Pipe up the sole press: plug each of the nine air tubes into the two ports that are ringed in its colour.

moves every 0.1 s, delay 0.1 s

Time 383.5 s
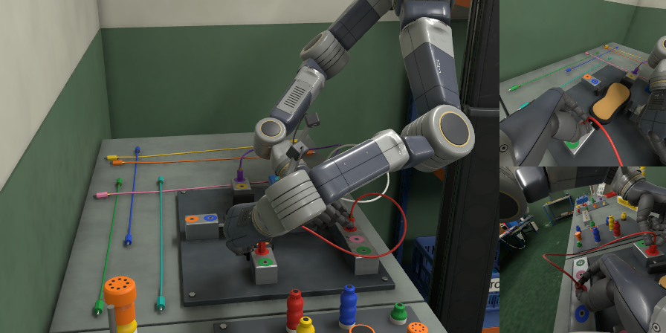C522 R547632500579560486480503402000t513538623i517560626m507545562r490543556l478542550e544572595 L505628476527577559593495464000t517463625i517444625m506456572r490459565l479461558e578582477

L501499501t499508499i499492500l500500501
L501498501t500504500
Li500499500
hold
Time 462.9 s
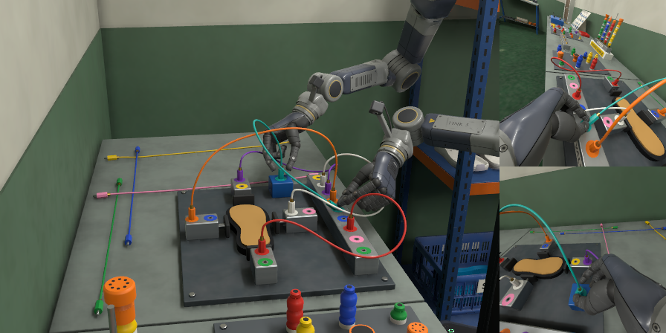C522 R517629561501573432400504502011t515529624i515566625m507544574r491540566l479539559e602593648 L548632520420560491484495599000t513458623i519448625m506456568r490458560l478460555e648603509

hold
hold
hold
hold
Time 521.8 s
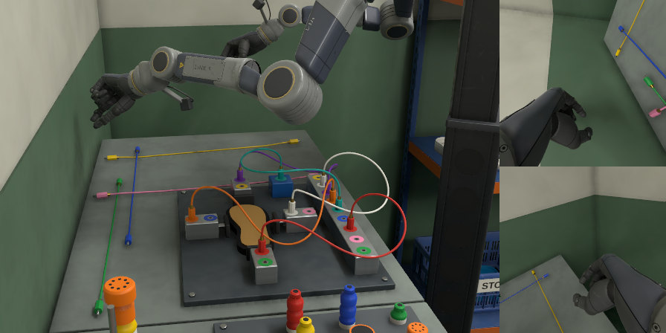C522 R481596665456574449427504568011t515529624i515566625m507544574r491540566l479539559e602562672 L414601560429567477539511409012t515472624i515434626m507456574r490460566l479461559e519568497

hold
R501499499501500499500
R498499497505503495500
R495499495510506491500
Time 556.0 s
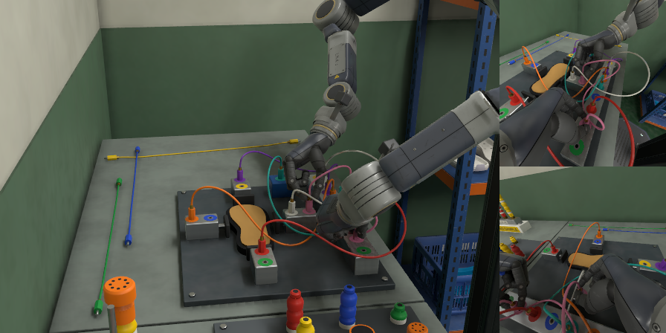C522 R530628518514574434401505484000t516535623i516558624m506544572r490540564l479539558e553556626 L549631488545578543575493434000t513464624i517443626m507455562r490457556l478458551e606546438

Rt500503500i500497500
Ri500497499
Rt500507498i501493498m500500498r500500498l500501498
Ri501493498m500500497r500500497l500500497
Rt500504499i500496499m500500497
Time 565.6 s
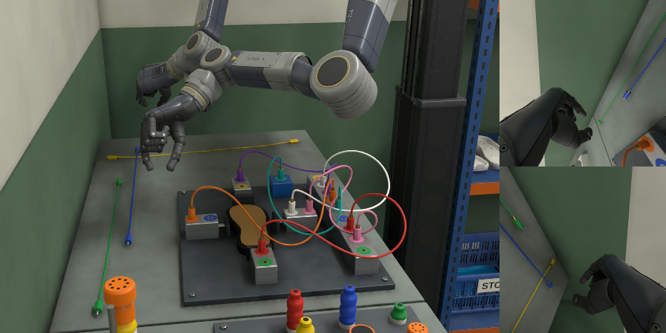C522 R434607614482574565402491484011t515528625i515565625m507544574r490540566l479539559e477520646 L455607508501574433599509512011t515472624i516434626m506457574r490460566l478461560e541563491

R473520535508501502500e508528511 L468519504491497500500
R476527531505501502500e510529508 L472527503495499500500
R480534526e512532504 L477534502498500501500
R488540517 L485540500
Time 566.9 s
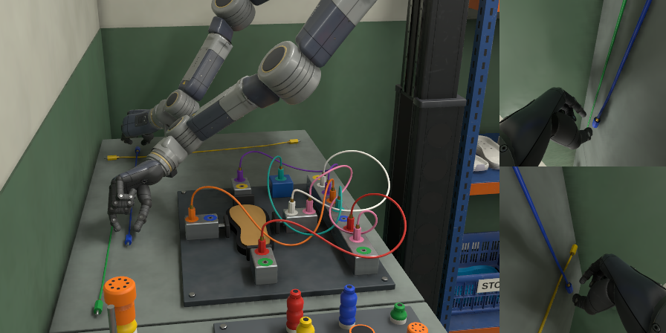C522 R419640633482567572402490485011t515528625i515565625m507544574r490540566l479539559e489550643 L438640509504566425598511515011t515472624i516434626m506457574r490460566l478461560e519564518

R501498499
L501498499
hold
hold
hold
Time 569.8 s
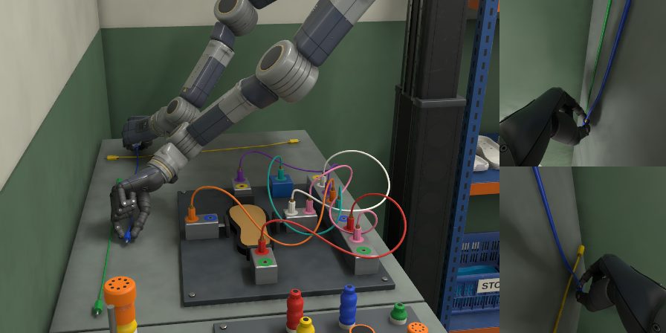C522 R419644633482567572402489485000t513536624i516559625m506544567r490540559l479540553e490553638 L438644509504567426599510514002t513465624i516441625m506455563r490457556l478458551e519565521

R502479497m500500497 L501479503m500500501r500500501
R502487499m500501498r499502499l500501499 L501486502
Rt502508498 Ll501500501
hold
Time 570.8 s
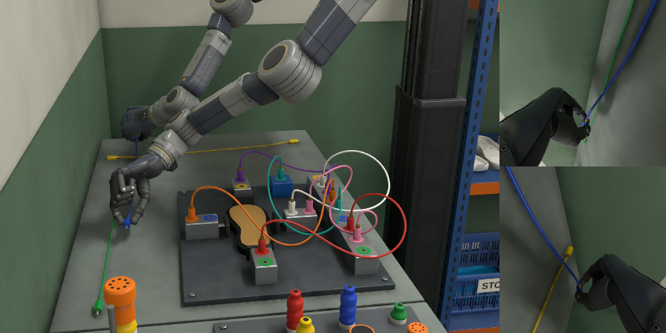C522 R419637632482567572402489485002t513535624i516559625m506545564r490542557l478541552e487548643 L438637510504567425599510514003t514465623i516441625m506455564r490457557l478458552e519563516

hold
hold
hold
R502477499 L502477500
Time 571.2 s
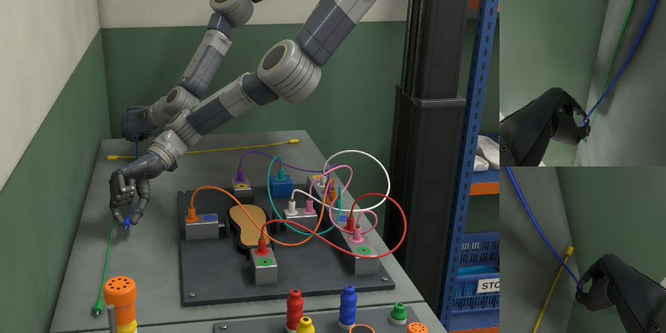C522 R419637632482567572402489485002t512535624i516559625m506545564r490542557l478541552e487548643 L438638511504567426599510514002t513465624i516441625m506455564r490457557l478458552e519563516

R502455499t502509497i502492497r500501499l500501500e487472524 L502455500t501493498i501507499
R502446498t502510497i502490497m500500499e486465523 L504446498t501491497i501508498m500500499r500500499l500500499
R505447494t502512496i502489496e489468517 L508447499500500500500t501489497i501510497
R507450487498501499500t502514495i502487495e492471513 L514450499502502500500t502488496i502512496
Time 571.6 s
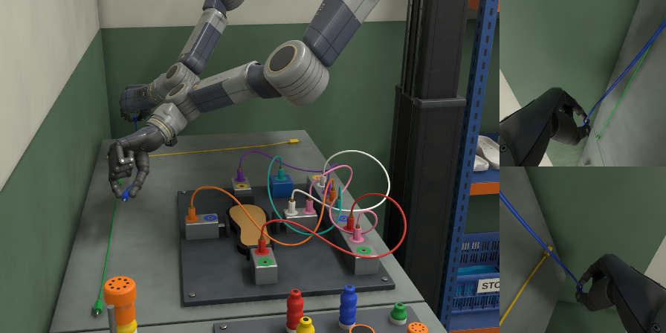C522 R420620630481567572402489485002t512535624i516559625m506545564r490543556l478542551e483538651 L439620511504567426599510514002t513465624i516441625m506455563r490457556l478458551e522562507

R510454480495501499500t502516494i502485494e494475509 L521455498505505500500t502486495i502514495e520495469
R514462474492501498500t502517494i502483494e496480506 L527463497509509500500t502484494i503516494e530497466
R516471470489501498500t504519493i503482493e497486503 L531471497511512500500t503483494i503517493e539500467
R517478469488501498500i503482493l500500499 L532478497512513499500e543500471
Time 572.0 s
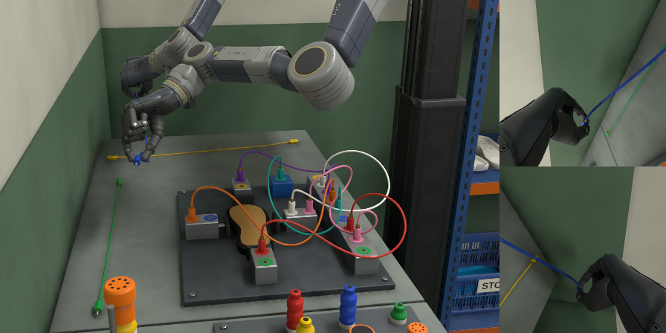C522 R424602621483574565401490486001t510536624i516559625m506545563r490543556l478542551e480527656 L448602510496574433599510504001t512464623i516441625m506455563r490457556l478458551e532560494

R516483470488501498500t505516495i502485494 L531483497513513498500e543498474
R515488471488501498500t504509498i499491497r500500499 L530488498513513498500e543494476
R515490472487501498500t505507498i500492497 L530490498512513497500
R516491471487500498500 L530491498512513496500
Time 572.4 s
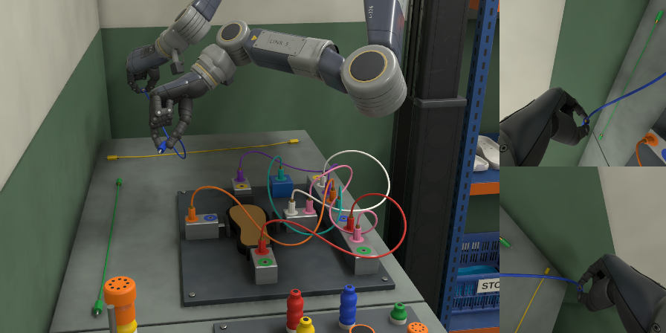C522 R432595605487587548401491490001t511535624i516559625m506545563r490543556l478542550e480525656 L462595510485586452598508484001t512464623i517442625m506455563r490457556l478458551e557558480

R516493471488501498500t504509497 L530492498512513496500
R516494471488501498500e499503493 L530494498513513496500
R516495472487501498500 L530495497513513495500
R516495472487501498500 L530496497512513494500
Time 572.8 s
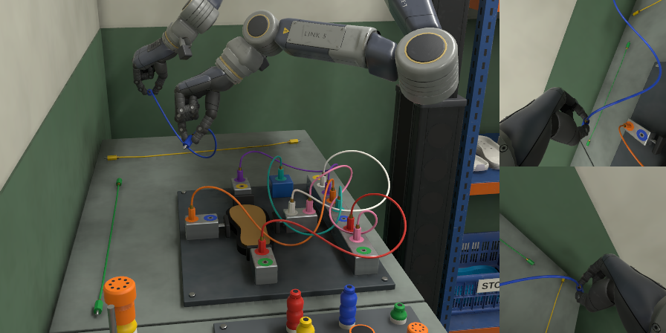C522 R439593593490594534401492492002t513535624i516559625m506545563r490543556l478542550e480526655 L474593510482594470594508468001t512464623i517442625m506455563r490457556l478458551e570551474

R516496471487500498500 L529496498511513493500
R516497471487500499500e501508493 L529497498511513493500
R516498472488501499500e500506491 L529498497511513492500
R516498472488501499500 L528498496510513492500t505483494
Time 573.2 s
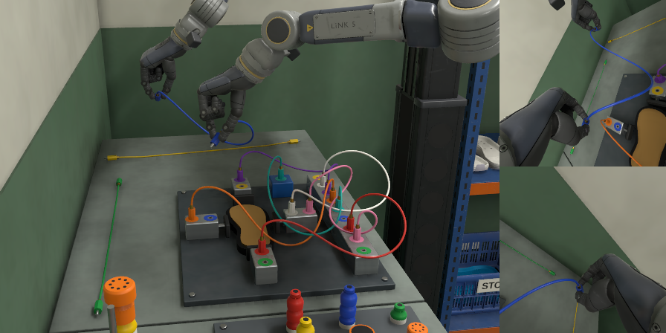C522 R446591579493599515400494494002t513535624i516559625m506545563r490543556l478542550e480530652 L487592510487599489587506451001t512464623i517442625m506455563r490457556l478458551e583533466

R516498471487501498500 L527498496510513492500
R516499471487501498500t501509498 L528499498510513491500
R517500471487500499500e503511490 L528500499510513491500
R517500472487500499500e503510490 L528500500509513491500
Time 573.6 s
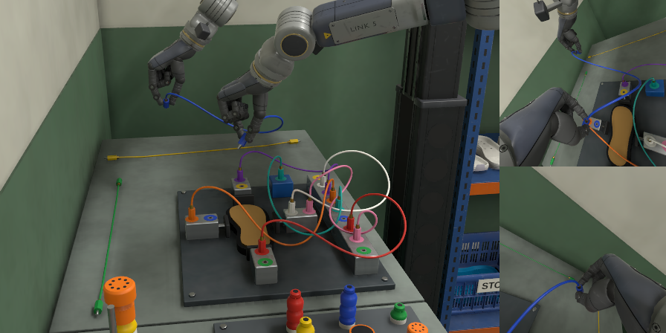C522 R453591565496600496400496497002t512535624i516559625m506545563r490543556l478542550e481534648 L500591509499600505576504435001t512464623i517442625m506455563r490457556l478458551e589521465

R516500472487501499500e503511490 L528500500508513490500
R516502472487501499500e504512489 L528501500508514489500
R516502472487501500500e505513489 L527502499507514489500
R516503472487501500500e506513488 L527502500507513489500
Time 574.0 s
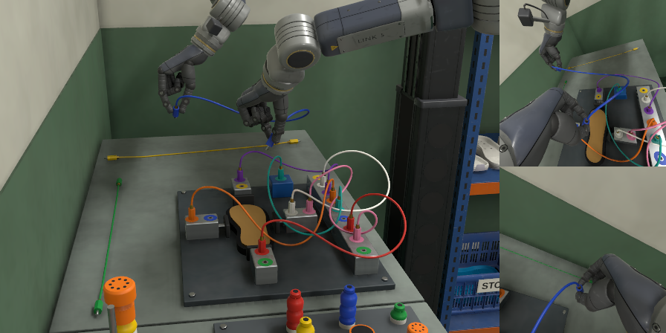C522 R461592550497597475400497499002t512535624i516559625m506545563r490543556l478542550e483541642 L514592509518597517560503420001t512464623i517442625m506455563r490457556l478458551e591523466

R517504472487500499500e507514488 L528503500506513489500t505485495i501513495
R517504472487500499500e507514488 L528505500505513488500t505491497i500508497
R516505473487501499500e508514487 L528506500505513488500t504493498i500506498
R516507472487501500500e509515486 L527506501504513488500
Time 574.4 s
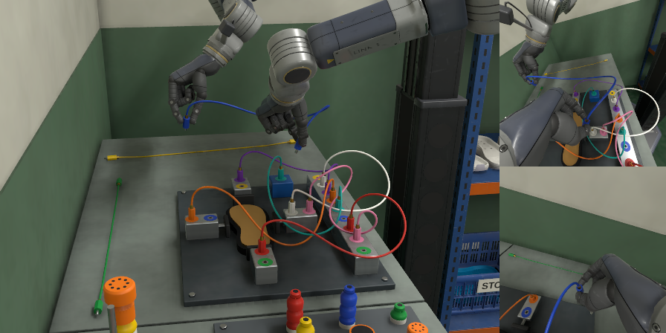C522 R467593538499591459400499500002t512535624i516559625m506545563r490543556l478542550e485545638 L525593508536591520546502411002t514464624i516441625m506455563r490457556l478458551e588523465

R516508472487501500500t503510497i501493498e510515486 L527508501504513488500t501493498
R516511472487501500500t503511497i501492498e512516486 L527512501503513487500
R516514472487501500500t503510497i501493498e514517485 L528515501502513488500
R517522472488500500500i501491497e516518482 L528523501502512489500
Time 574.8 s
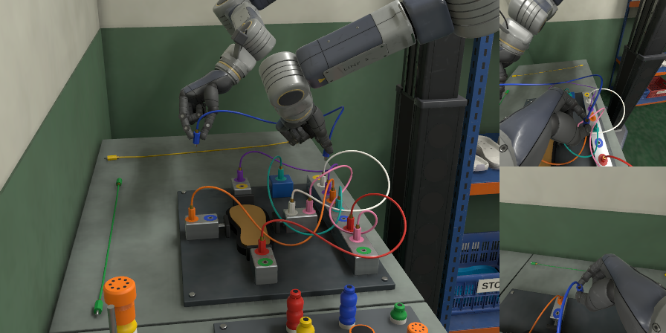C522 R474598525499582442400500502001t512536624i516559626m506545563r490543556l478542550e490552632 L537598508555582517528501404002t515465624i516441625m506455563r490457556l478458551e582524464

R516530473490500500500t503511496i501488496e517517480 L527531501501511490500
R512538480494501500500t503513495i501487495e517515481 L520538501500507494500
R507543488t503516495i502485495e516512483 L513542501t500491497i501509497
R504542496t504517494i503483494e514510487 L507542501t500489496i501511496
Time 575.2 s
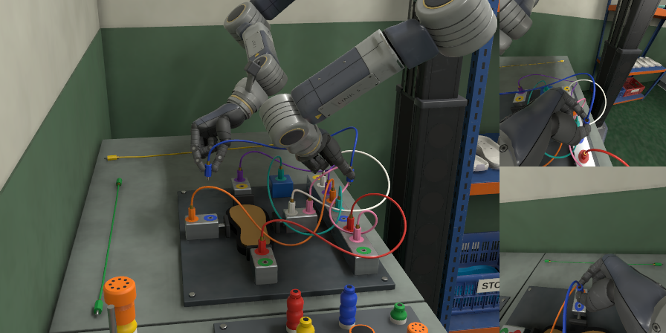C522 R480612514499574433400500502001t512536624i516559625m506545563r490543556l478542550e497559624 L548612508566574510515500401002t515465624i516441625m506455563r490457556l478458551e575530464

R502536500t504519493i503482493e512508491 L503537501t501487495i502513495
R501525502e508505494 L501526502t502485495i503515495
R501514501t504516495i502485494 L499514502t503484495i503517494
R500505498t504514495i503486495 L495505503t503486495i502515494
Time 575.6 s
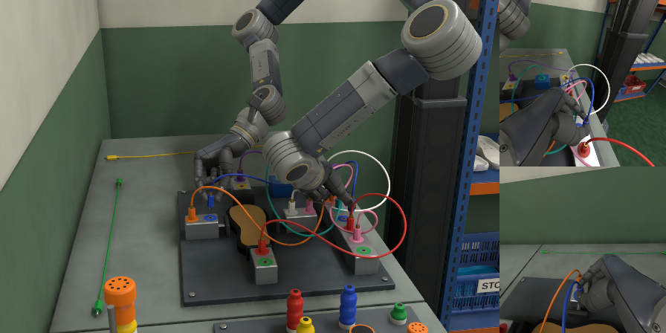C522 R480626513499574433400500502001t511536624i516559625m506545563r490543556l478542550e503563620 L549626508566574510515500401001t513464623i516441625m506455563r490457556l478458551e572540467

R501500494t503508498i501492498m500500499 L491501504t503491498i501509497
L493499503t502492498i501508498
Lt502492498
R500499501
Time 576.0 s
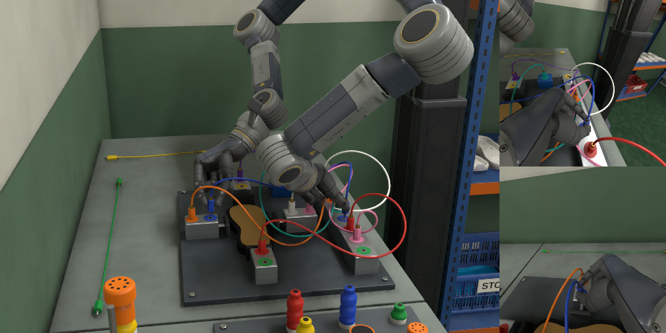C522 R480627511499574433400500502002t512535624i516559626m506545562r490543556l478542550e503563617 L546627509566574510515500401002t514465624i516441625m506455563r490457556l478458551e570542468

hold
hold
hold
R500501501500500498500 L500501501501500500500
R499503501500500497500 L499503502503500500500
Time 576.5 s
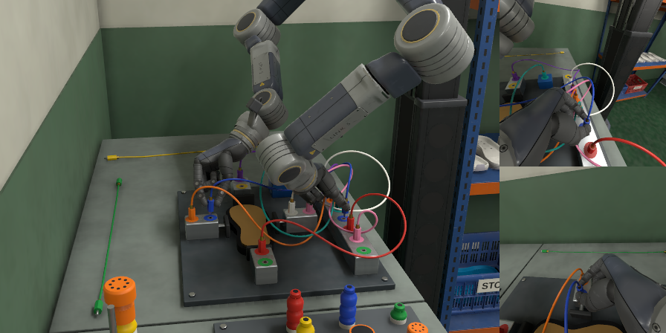C522 R480627511499574433400501502002t512535624i516559626m506545562r490543556l478542550e503562617 L546627509566574510515500401002t514465624i516441626m506455563r490457556l478458551e570542468

R499502502
R501501502 L500501501
R501502501 L501502501
R501502501 L501503501
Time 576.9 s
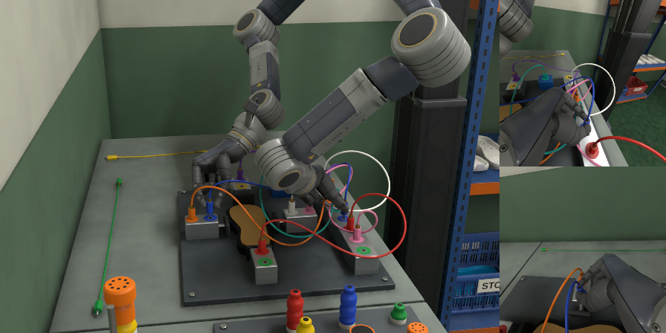C522 R480628511501575433400503503002t512535624i516559626m506545562r490543556l478542550e503563617 L545628509566574512515503401002t514465624i516441626m506455563r490457556l478458551e569543469

R501502501 L501502501
R501503502 L501502501t501490497i501510496
Lt502488497i502512496
Rt501511496i502490496m500500501 Lt501486496i502514495
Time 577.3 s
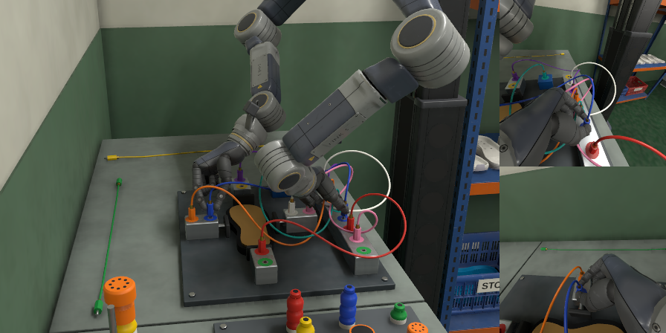C522 R480629511500574433400503502002t513535624i516559626m506545562r490543556l478542550e504563617 L545629509566574512515503401002t515465624i516442625m506455563r490457556l478458551e569544469

Rt501513496i502488495 Lt502484495i503515495
Rt501515495i502486495 Lt502482494i503517494
Rt502517494i503484494 Lt502480493i503519492
Rt502519493i503483493 Li503520492
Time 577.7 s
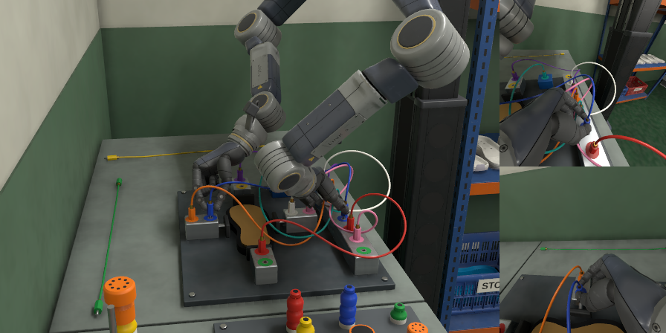C522 R480629511500574433400503502001t512535624i516558625m506545563r490543556l478542550e504563617 L545629509566574512515503401001t515465624i517442626m506455563r490457556l478458551e569544469

Rt503519493i503482493
R501500501
hold
hold
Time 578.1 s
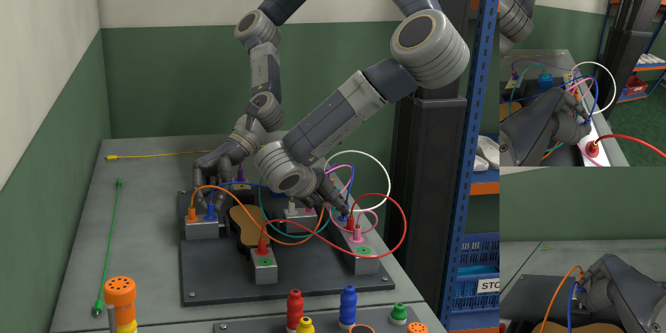C522 R480629511501574433400503502001t512536624i516558625m506545563r490543556l478542550e504563617 L545629509566574512515503401001t515464624i520442626m506455563r490457556l478458551e569544469

L501500502
R501502501501500498500t504527489i504474488l501500501 L500501502500500498500t503472488i501527487
R500503501502500496500t505529487i505472486 L499503502500500495500t504469486i502529485
R500505501502500496500t506530487 L499504502500500495500i503530484
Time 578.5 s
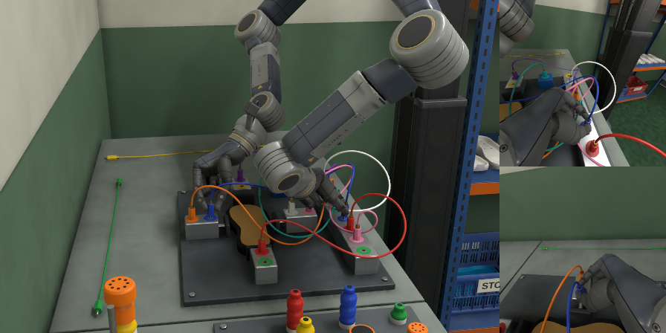C522 R480629511501575434400504502000t511536624i517558625m506545563r490543556l478542550e504563617 L545629509567573512515502401001t515464624i519442626m506455563r490457556l478458551e568544469

R501507502t507530486 L500505501500500497500
R502508502 L501506500
R503510502 L501507499
R503510502 L501507499
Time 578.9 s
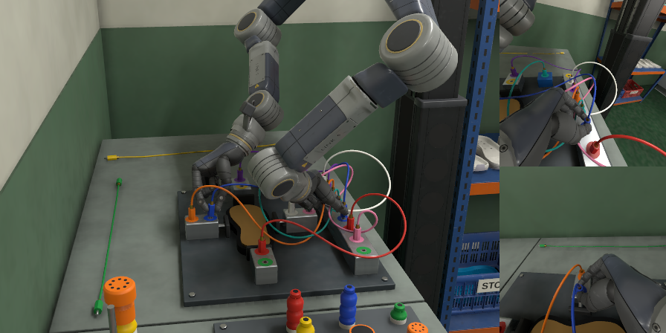C522 R480630511504575434400507502000t510536623i517557625m506545563r490543556l478542551e504562616 L545630510571570513515502401000t517464624i516443625m506455563r490457556l478458551e565546470

hold
hold
hold
L503505498t501464481i507534480
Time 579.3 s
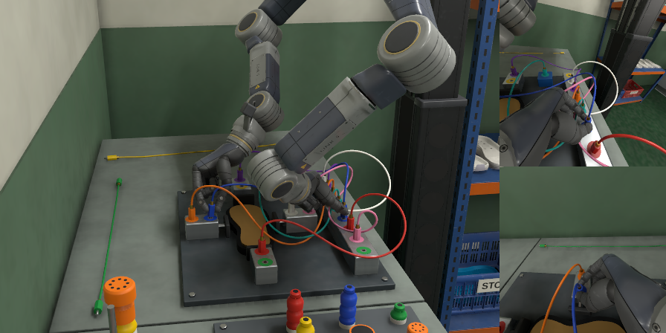C522 R480630511504575434400507502000t511536623i517557625m506545563r490543556l478542551e504563616 L544631510571570513515502401000t518464624i516443625m506455563r490457556l478458551e564546471

L503506497t502463480i508536479
L503507497e505507504
L503507498e507509505
L504505499t502471484i507529482
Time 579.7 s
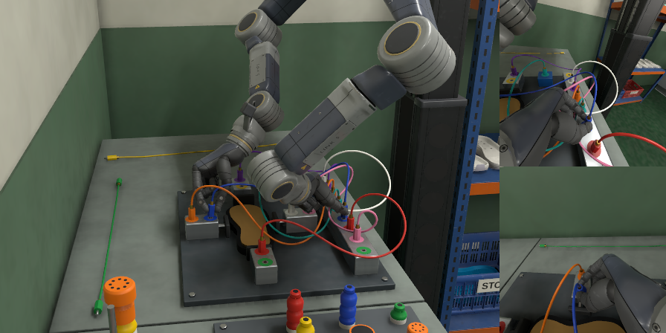C522 R480630511504575434400507502000t511536623i517557625m506545563r490543556l478542551e504563616 L544631509570570513516502401000t518457622i517448624m506455563r490457556l478458551e565547471

R503509502 Lt501472484i506530482
Lt496504503i499498502m500501512r500503510l501503509
Lt496502503i500499502
Lt496501502i500501501
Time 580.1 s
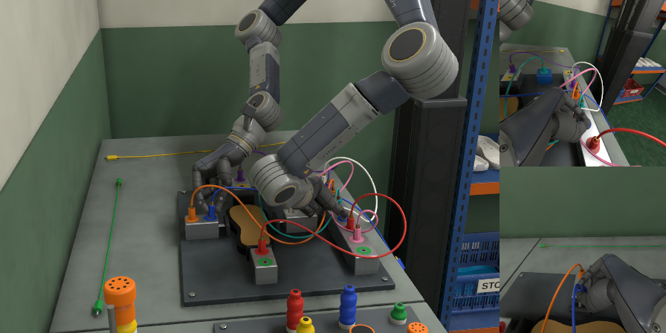C522 R480630511504575434400507502000t511536623i517557625m506545563r490543556l478542551e504563616 L545633509570570512515502401000t519456622i517447624m506456565r490458558l478459552e566549472

Lt498496500i501505499
Lt499494500i501506499
hold
Li501506498
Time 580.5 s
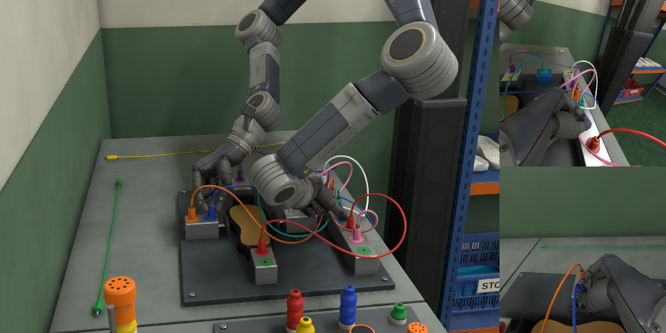C522 R480631511504575434400507502000t511536623i517557625m506545563r490543556l478542551e504563616 L545633509570570512515502401000t515458625i517447626m506456574r490460566l479461560e566549472

R500500501500500500500 Lt501485495i502512496m500500499l500500499
Lt503471488i505525488m500500497r500499498l500500498
Lt505458478i508537478r500500497l501500497
Lt505458476i508540475m500500497r500500497
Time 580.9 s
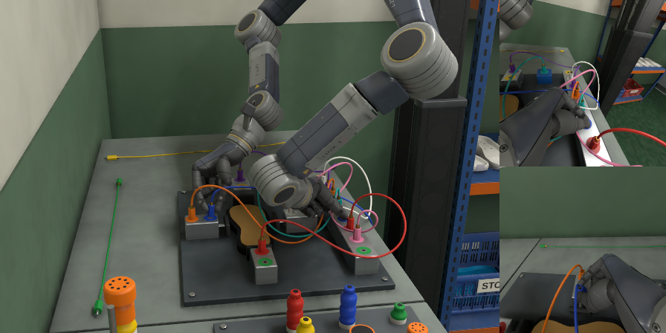C522 R480630511504575434400507502000t510536623i517557625m506545563r490543556l478542551e504563617 L545633509571570512515502401000t515455625i517446626m506456573r490460566l479461559e566549472

Rt509530487i505472486 Lm500500497r500500497l501499497
Lt507459477m500500497r500500497
Lm500500497r500500497l500500498
Lm500500497r500500497l500500498
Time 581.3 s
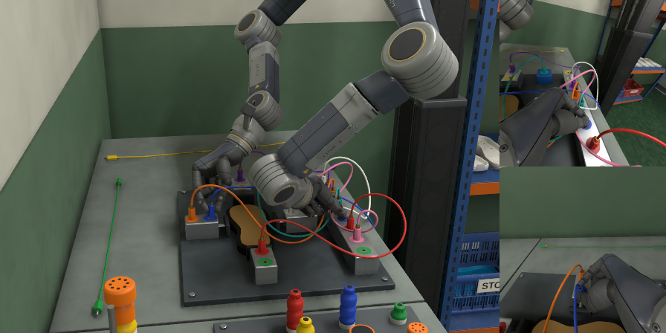C522 R480630511504575434400507502000t510536623i517557625m506545563r490543556l478542551e504563617 L545633509571570512515502401000t513454625i517447626m506456570r490460562l479460555e566549472

Lm500500497l500500498
Lm500500497r500499497l500499498
Lm500500497l500499498
Rt508527489i504475488 Lm500500497
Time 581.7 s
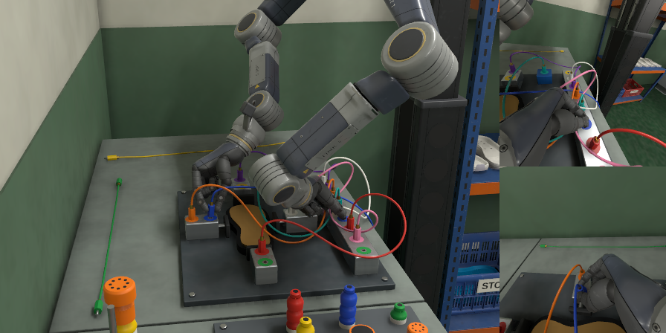C522 R480630511504575434400507502000t510536623i516557625m506545563r490543556l478542551e504563617 L545633509571570512515502401000t513454625i517447626m506455567r490460559l479460553e566549472

Rt504513496i502488496 Lm500500497r500499499l500499499
R500503501t500499500i500501500 Lm500500497l500499499
R500502501t500498500i499502500 Lr500499499l500499499
Rt500497500i499503500 Lr500499499
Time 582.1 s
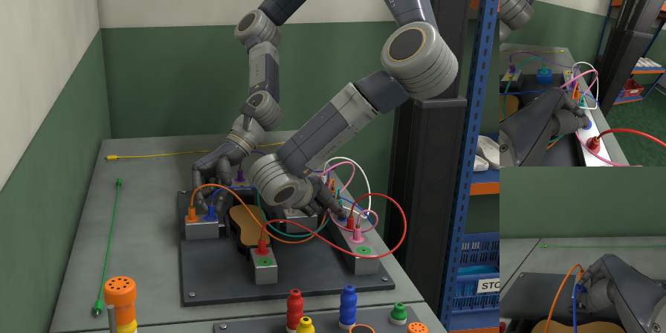C522 R480630511504575434400507502001t511535624i517558625m506545563r490543556l478542551e504563617 L545633509571570512515502401000t513454625i517447626m506455564r490459557l478459551e566549472

R501500501t500497500i499503500 Lr500499499
Rt502495500i499506500m500500502r500499502l500499501 Lr499499499
Rt503496500i499504500m500500504r500498506l500499503
Rt503497500m500497506r500499504l500499503
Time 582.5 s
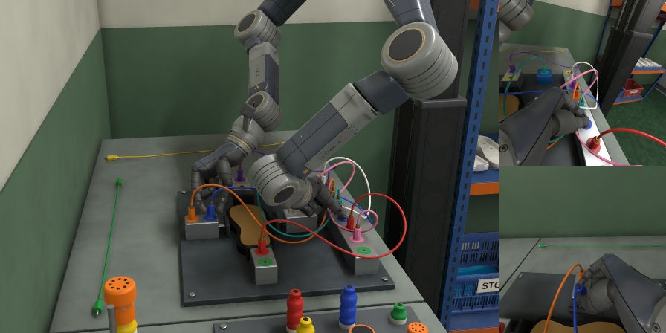C522 R480631511504575434400507502009t511530624i516563625m506545564r490542557l478541552e504563616 L545633509571570512515502401000t513454625i517447626m506455563r490457556l478458551e566549472

Rt503499500m500499507r500497504l501498506
Rm500501504r500498504l500499503
Rm500501504l500500503
Rl500500502
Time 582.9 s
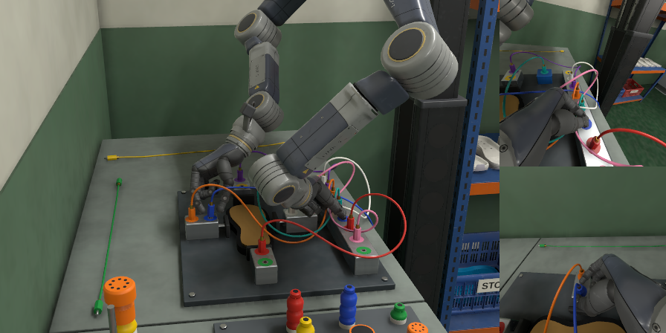C522 R480631511504575434400507502011t514528624i515565625m507543571r490540562l479539557e504563617 L545633509571570512515502401000t513454625i517447626m506455563r489457556l478458551e566549472

Rm500499503r500500502l501499502
R500499502l501500501
Rr500501501l500500501
Rr500501501l500500501
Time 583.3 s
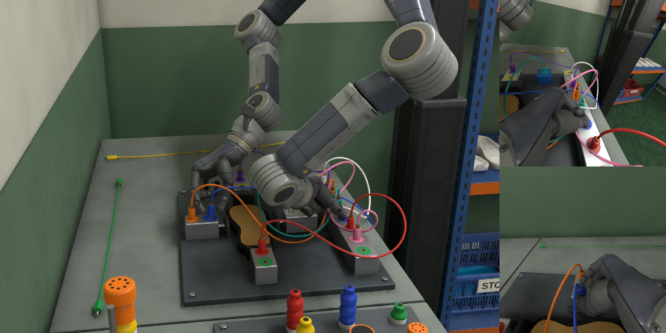C522 R480631511504575434400507502011t515528624i515565625m507543574r490539565l479539559e504563617 L545633509571570512515502401000t513454625i517447626m506455563r489457556l478458551e566549472

hold
hold
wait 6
R501499501
R502496501499500501500t501502500i500498500
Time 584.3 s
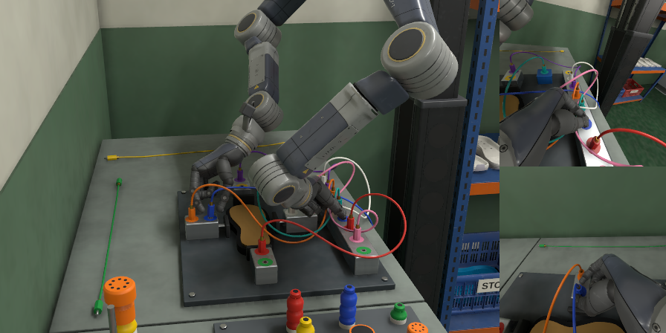C522 R480631511504575434400507502011t515528624i515565625m507543574r490540566l479539560e504563617 L545633509571570512515502401000t513454625i517447626m506455563r489457556l478458551e566549472

R502493501t501511498i501488497m500501498r500500498l500500498
R502491502499500501500t500502500i500497500m500501500r499500500l501500500
R502492501499500501500t501512497i502488496m500500499r500500498l500500498
R502495501t501512496i502489496m500500497r500500497l501500497
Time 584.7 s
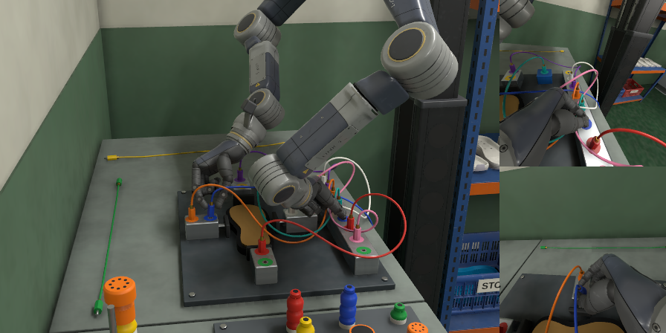C522 R480628511503575434400506503004t515533623i516559624m507544573r490540565l479539559e504563618 L545633509571570512515502401000t513454625i517447626m506455563r489457556l478458551e566549472

R501498501t500497501i499505501m500500501r500500501l500500501
Rt500493502i498510503l500500502
Rt500492503i498511503r500500502l500500502
Rt500496501i499505501r500500501l500500501
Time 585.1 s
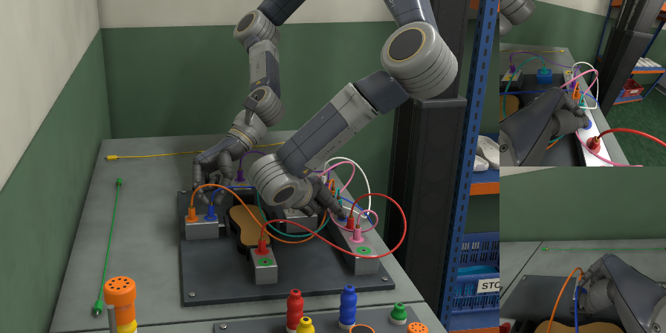C522 R481627511502574433400505502004t515533623i516561625m507544573r490540565l479539559e504563618 L545633509571570512515502401000t513454625i517447626m506455563r489457556l478458551e566549472

Rt500506500i501495500
Ri501493500
Ri501493500
Rt500504499i500495499
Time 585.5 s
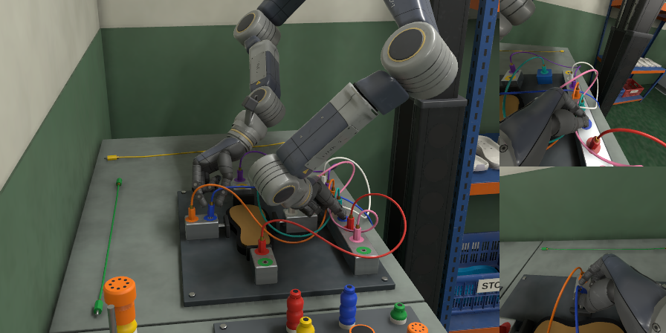C522 R481627511503574433400505502003t515534625i516561626m507544574r490540566l478539560e504563618 L545633509571570512515502401000t513454625i517447626m506455563r489457556l478458551e566549472

Rt500507498i501492497m500500498r500501498l501500498
Ri501493497m500500497r500500497
Rm500500497l501500497
Ri501494498m500500497r500500497
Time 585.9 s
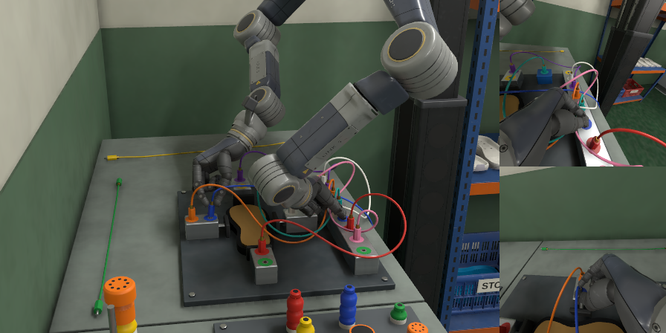C522 R481627511502574433400505502000t515536624i516558625m507544572r490540564l479539558e504563618 L545633509571570512515502401000t513454625i517447626m506455563r489457556l478458551e566549472

Rt501507498m500500497r500500497l500500497
Ri501494498m500500497r500500497
Rm500500497r500500497l500500498
Rt501507498i501493498m500500497l501501498
